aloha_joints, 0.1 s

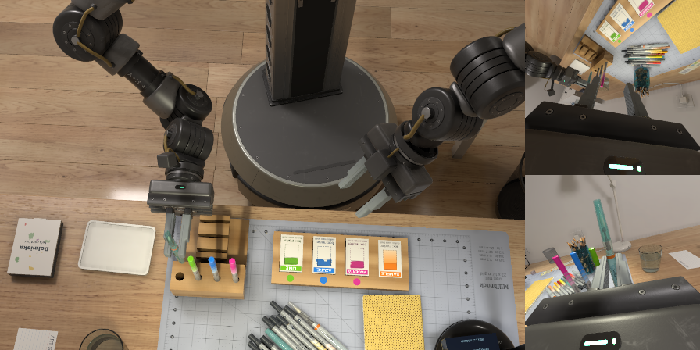R joints 10 42 -61 94 67 -19 -144, 549 -412 161, 96 -26 0, -26 -96 0, 13. L joints 93 6 -106 87 -40 -1 98, 558 -108 279, 15 -55 -82, 97 26 0, 44. Torso joints 825. Camera 887 -320 1221, -39 7 -92, 20 98 -1
[1.627, 0.097, -1.847, 1.522, -0.699, -0.011, 1.709, 0.40, 0.175, 0.735, -1.067, 1.640, 1.174, -0.335, -2.506, 0.12, 0.825]

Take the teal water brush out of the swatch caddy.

[1.627, 0.097, -1.847, 1.520, -0.699, -0.008, 1.708, 0.40, 0.164, 0.728, -1.127, 1.705, 1.199, -0.294, -2.559, 0.00, 0.824]
